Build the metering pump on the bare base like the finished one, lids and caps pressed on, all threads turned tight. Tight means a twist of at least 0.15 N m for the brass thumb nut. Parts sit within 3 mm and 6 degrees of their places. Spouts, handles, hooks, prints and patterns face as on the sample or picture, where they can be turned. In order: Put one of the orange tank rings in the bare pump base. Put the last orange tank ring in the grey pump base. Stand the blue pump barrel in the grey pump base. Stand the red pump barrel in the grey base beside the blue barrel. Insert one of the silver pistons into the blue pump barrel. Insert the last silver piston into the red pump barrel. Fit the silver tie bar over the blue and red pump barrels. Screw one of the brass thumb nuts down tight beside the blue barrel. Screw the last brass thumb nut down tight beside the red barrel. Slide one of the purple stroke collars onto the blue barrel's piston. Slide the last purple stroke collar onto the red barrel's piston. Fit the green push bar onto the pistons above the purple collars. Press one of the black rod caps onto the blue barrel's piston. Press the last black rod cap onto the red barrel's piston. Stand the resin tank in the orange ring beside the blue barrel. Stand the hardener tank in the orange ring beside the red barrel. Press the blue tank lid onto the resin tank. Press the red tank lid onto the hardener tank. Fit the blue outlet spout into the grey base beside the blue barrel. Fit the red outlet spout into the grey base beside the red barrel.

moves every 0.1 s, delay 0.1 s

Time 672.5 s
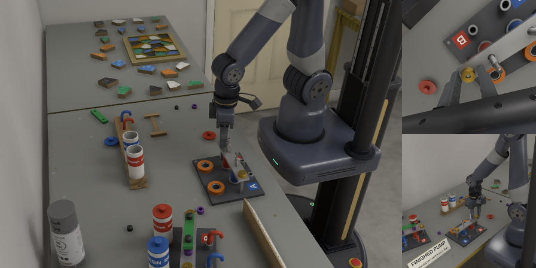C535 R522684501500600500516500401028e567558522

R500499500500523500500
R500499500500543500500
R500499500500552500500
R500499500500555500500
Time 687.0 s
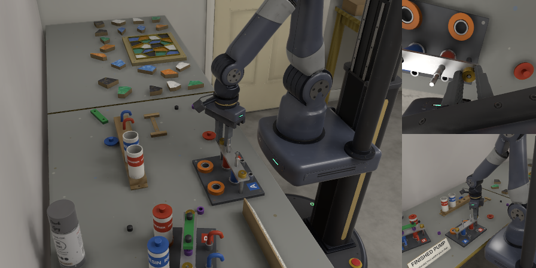C535 R522685501500600500451500587021e567558522

R500500500500554500500
R500500500500554500500
R500500500500554500500
R500500500500555500500
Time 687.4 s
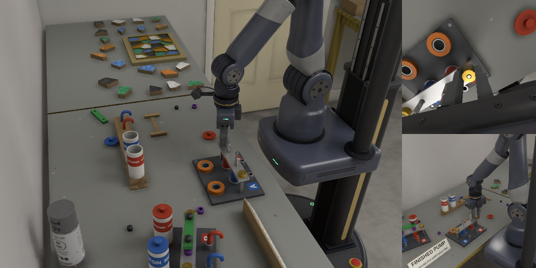C535 R522685501500600500520500598021e567558522

R500500499500555500500
R500500499500555500500
R500501499500554500500
R500501499500554500500
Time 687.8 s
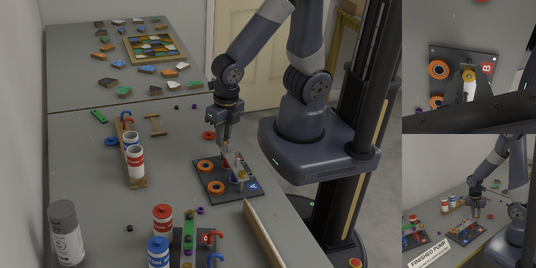C535 R522685501500600500585500552021e567558522

R500501499500555500500
R500501499500554500500
R500501499500554500500
R500501499500554500500
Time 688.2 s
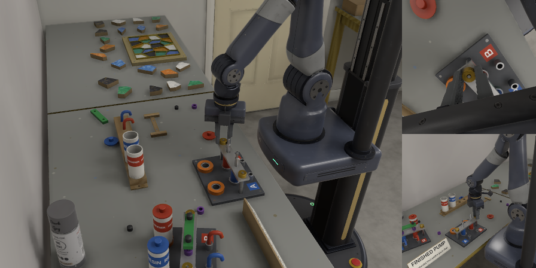C535 R522685501500600500596500473021e566558522

R500501500500548500500
R501500501500539500500
R500500500500491500500
hold
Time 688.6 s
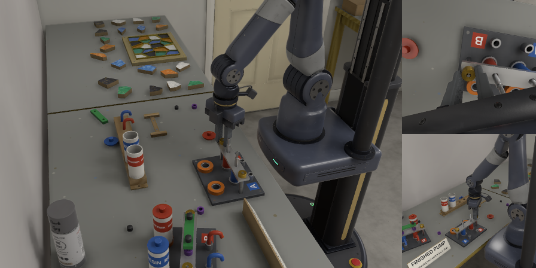C535 R521685501500600500566500425022e566558522

hold
hold
hold
R501500501500505500500
R501500501500509500500
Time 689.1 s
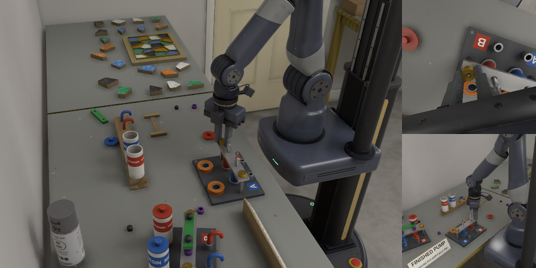C535 R521685500500600500579500439021e566558522

R501500501500507500500
hold
hold
R500500500500501500510
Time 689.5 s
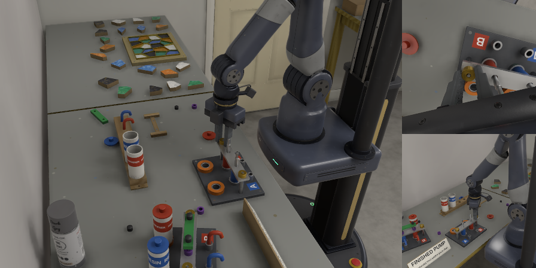C535 R521685501500600500575500433021e566558522

hold
hold
R500499501
hold
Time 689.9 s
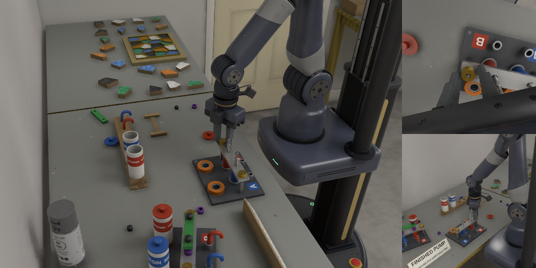C535 R521685500500600500574500433031e566558522

hold
hold
R500493500
R500484500
R500474500
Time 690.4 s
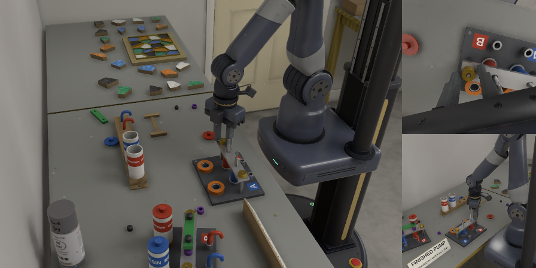C535 R521683501500600500574500433031e569558523

R500468500
R499473497500496500500
R497481493500491500500
R496490490500486499500
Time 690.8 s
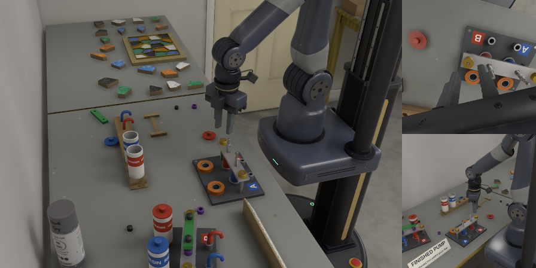C535 R521671499499600500577501436031e578557527

R496496489500483499500
R496499488500481500500
R496499488500481500500
R497500488500481500500
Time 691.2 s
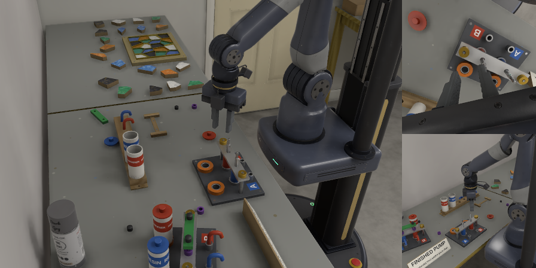C535 R519669494500600500591500458031e576557525

R497500489499481500500
R496500490499481500500
R496500490500481500500
R496501487500482500500
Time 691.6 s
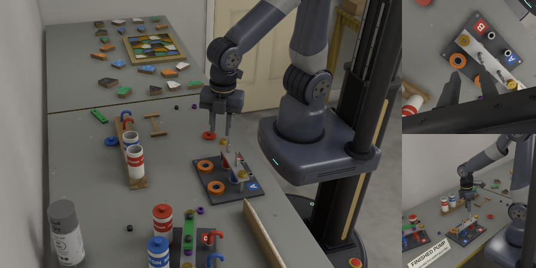C535 R518669489500600500599500489031e573557523

R495501483500482500500
R495503484500481500500
R495506487499481500500
R496508488499482500500
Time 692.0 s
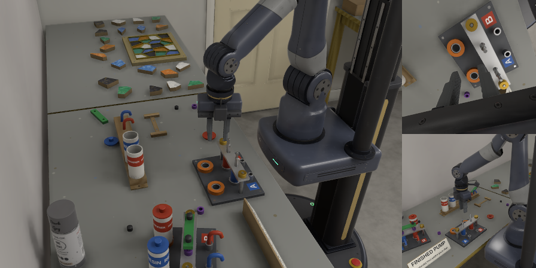C535 R516671482500600500599500514031e568558519

R496508488500482500500
R496509487500481500500
R496511486500481500500
R495511485499482500500
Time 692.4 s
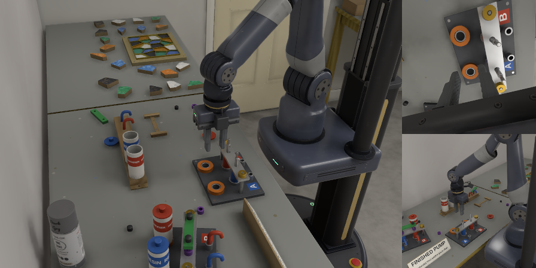C535 R514675477500600500591500541031e563560514

R495510485499482500500
R496509488500482500500
R497507490500482500500
R497507490500482500500
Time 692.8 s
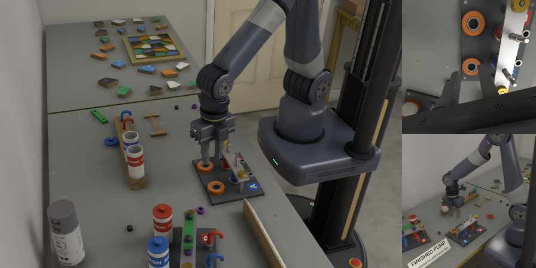C535 R512679470500600500576500565031e558562509

R497507490500481500500
R496508489499481500500
R496509488499482500500
R497509488500482500500
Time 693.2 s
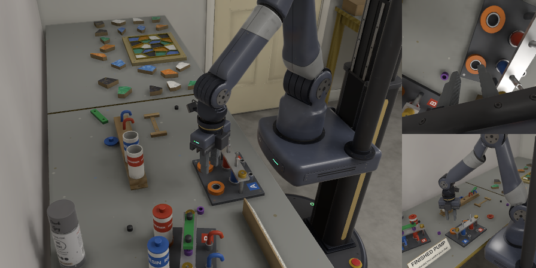C535 R511683466500600500555500584031e555564505

R496509488500481500500
R496509488500481500500
R496509487499481500500
R497509488499482500500
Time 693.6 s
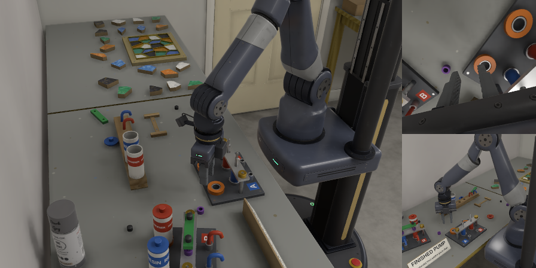C535 R509687460500600500529500596031e551567499

R496508488500482500500
R496508488500481500500
R496509488500481500500
R496509488500482500500
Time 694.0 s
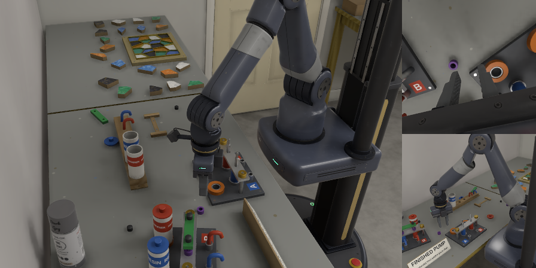C535 R508691454500600500501500600031e548571494

R496509488499482500500
R497508489499483500500
R497507490500485500500
R499504495500492500500
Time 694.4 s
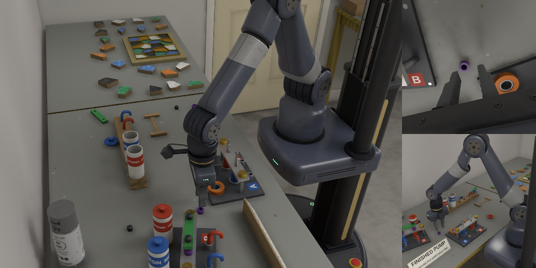C535 R506695448500600500474500597031e545575490

hold
hold
R500499501
R500500501
R500505501500499501500
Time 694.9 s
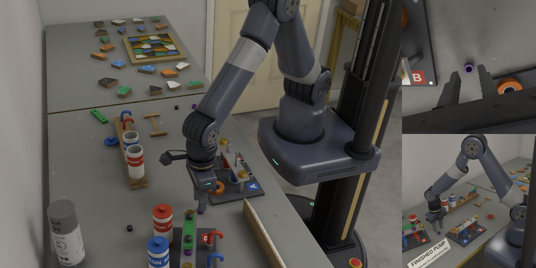C535 R506696447500600500470500595031e545575489

R501511501
R501514501
R501512501
R501507501
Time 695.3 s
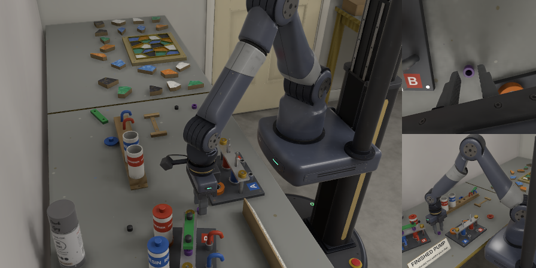C535 R506700448500600500469500595031e543577487

hold
hold
R500499500500500500481
hold
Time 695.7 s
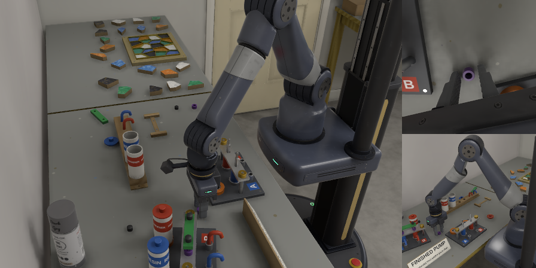C535 R506702448500600500469500595031e542578487

hold
hold
hold
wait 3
R500496501
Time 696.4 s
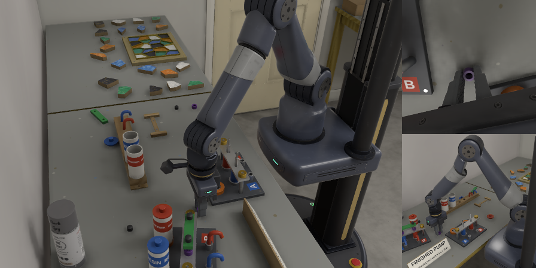C535 R506702447500600500469500595018e542578487

R501491502
R504481506
R509472510
R515467517
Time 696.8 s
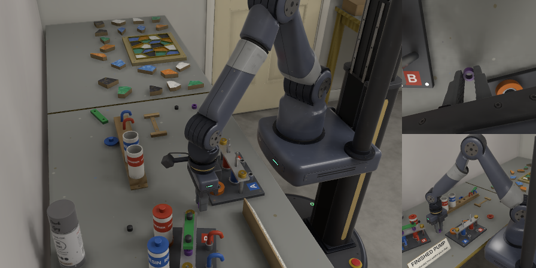C535 R508694449500600500469500595018e547573491

R521468524
R523468527
R523467527
R523468527
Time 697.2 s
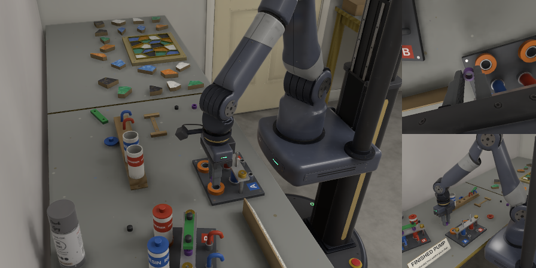C535 R518678462499600500469500595018e559563505

R523469527
R524475527
R524482527
R518495521
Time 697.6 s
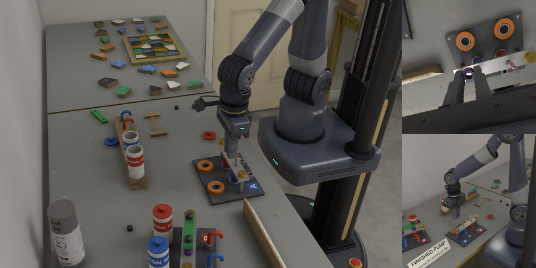C535 R528669473499600500469500595018e573558519

R511505513
R504506506
R501502502
hold
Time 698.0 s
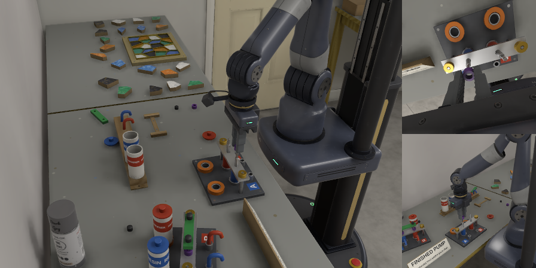C535 R530671475500600500469500595018e574557521

hold
R499503500
R499506499
R500510499
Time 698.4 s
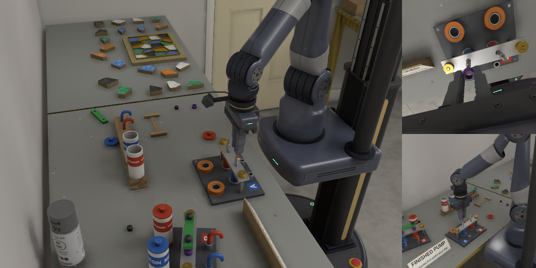C535 R530672475500600500469500595018e573557520

R500511500
R500510501
R500508501
R500507501
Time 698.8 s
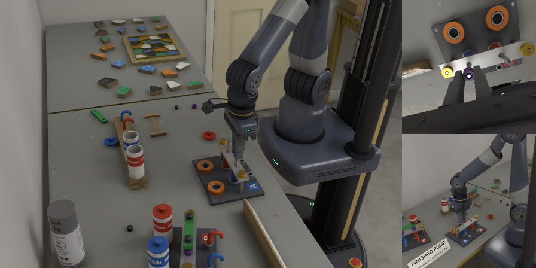C535 R530677475500600500469500595018e571558517

R500506501
hold
hold
hold
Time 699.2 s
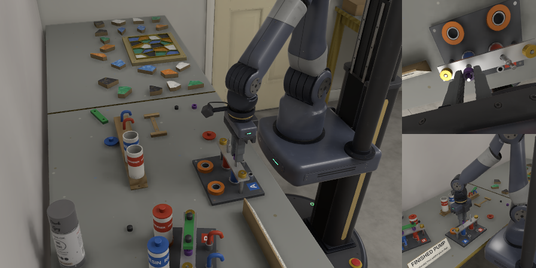C535 R530678475500600500469500595018e570558516

R500507500
R500514500
R500514501
R500510501
R500505501
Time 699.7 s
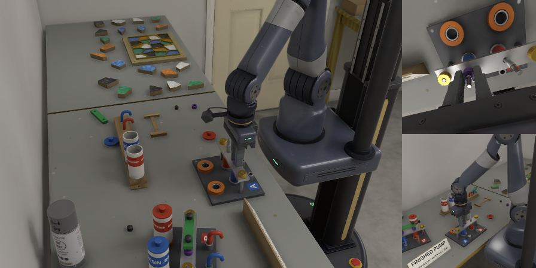C535 R530683475500600500469500595018e566559513

R500501501500500500510
hold
hold
R500500500
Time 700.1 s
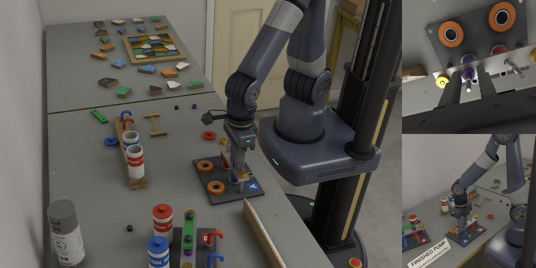C535 R530684475500600500469500595028e566559513

hold
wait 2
R500491501
R500480501
R500470501
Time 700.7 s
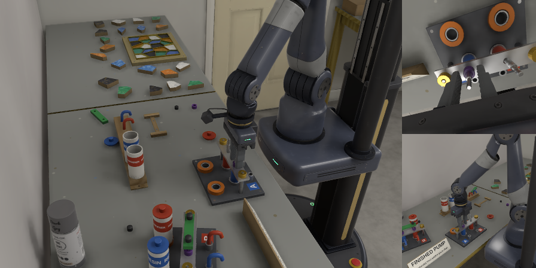C535 R530680475500600500469500595028e569559515

R499464503
R496470517
R491482533
R488494545
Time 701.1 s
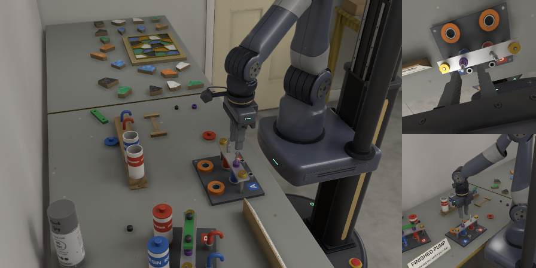C535 R528668482500600500469500595028e578557525

R486502551500500500504
R485509552
R485512553
R485515554
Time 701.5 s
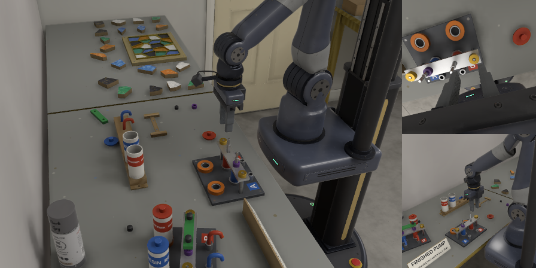C535 R521671504500600499469501595032e580556528

R485517553
R485517552
R486518551
R486518552
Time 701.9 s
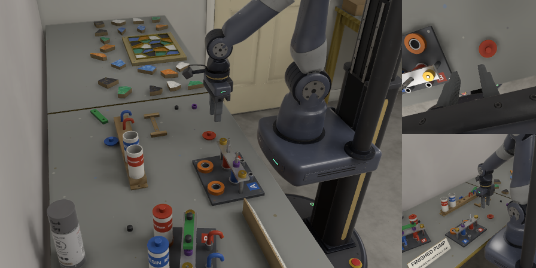C535 R514678526500600499470501595032e571557529

R485518552
R485518553
R485518552
R485518552
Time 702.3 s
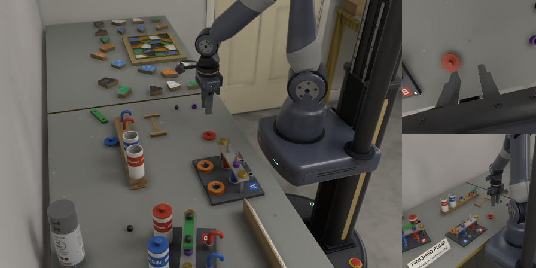C535 R507685548500600499470501595032e557560536

R485518552
R486518551
R486518549
R489514539
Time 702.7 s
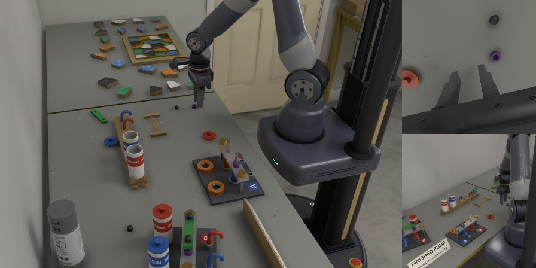C535 R501693570500600499470501595032e546566548

R492510528
R496505514
R499502504500500500500
hold
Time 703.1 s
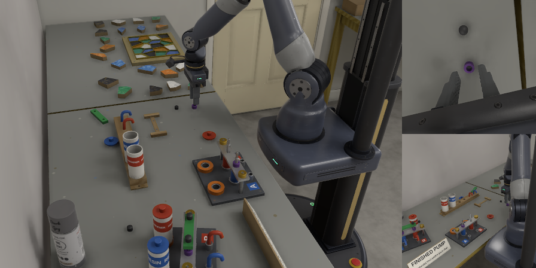C535 R499696577500600499469501595032e542569553

R500500500
R500501500
R500506500
R500511500
R500513500
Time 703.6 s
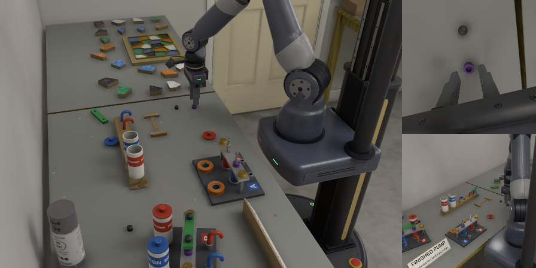C535 R498698578500600500469500595032e540571554

R500513500
R501508500
hold
hold
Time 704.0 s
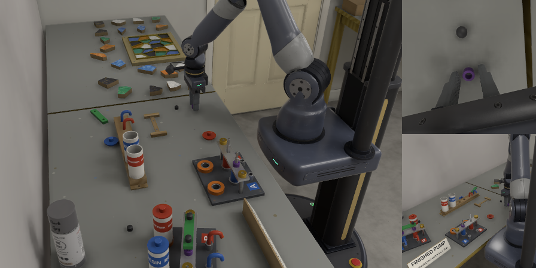C535 R498702578500600500469500595032e538572555

R500499500500500500480
hold
hold
hold
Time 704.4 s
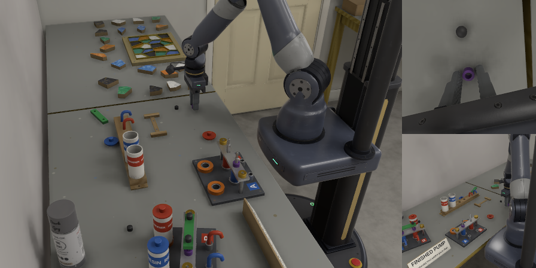C535 R498702578500600500469501595018e538572555

hold
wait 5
R501491497
R502482493
R506479478
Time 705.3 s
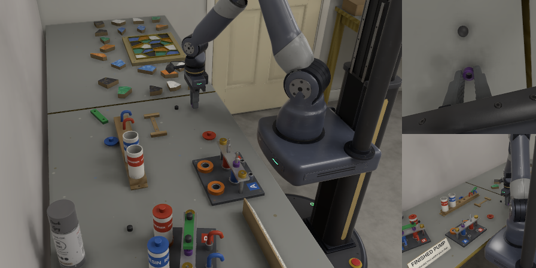C535 R499698576500600500469500595018e541570553

R511481463
R514482454
R514482452
R514483452
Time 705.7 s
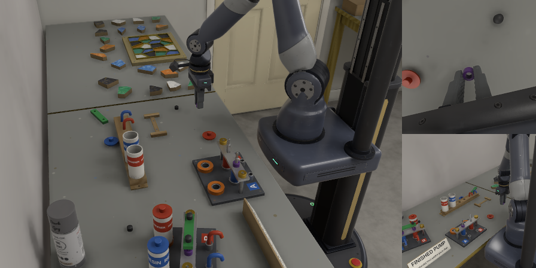C535 R504690558500600500469500595018e551563541

R514483451
R514483451
R514483452
R514483452
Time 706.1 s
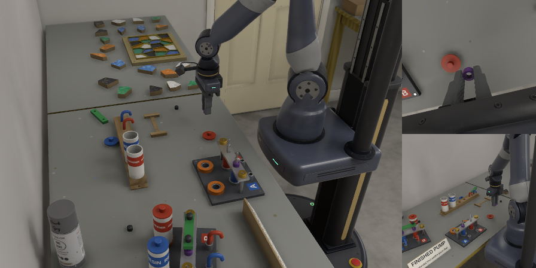C535 R511683537500600500469500595018e563558531

R513483452
R513483452
R514483451
R514484452
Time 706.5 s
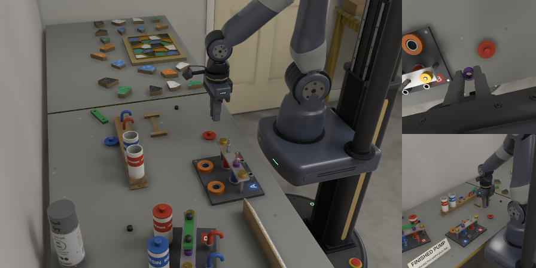C535 R517675516500600500469500595018e575557528

R513484451
R513485451
R512488454
R510497466
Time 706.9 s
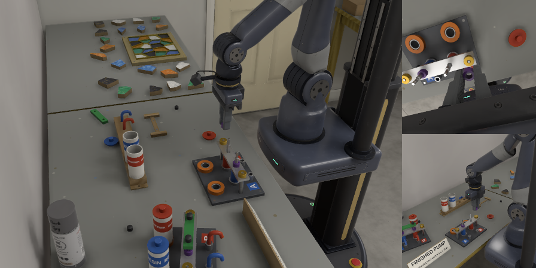C535 R524669496500600500469500595018e580556528

R506506479
R502506490
hold
hold
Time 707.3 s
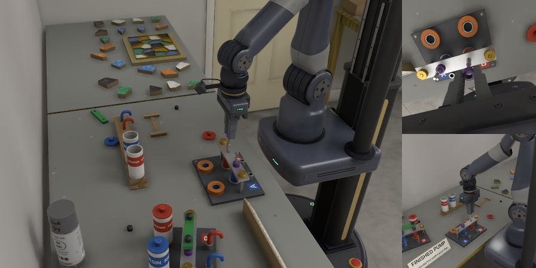C535 R525671490500600499469501595018e578557526

hold
R499503500
R499506500
R499509501
R500511501
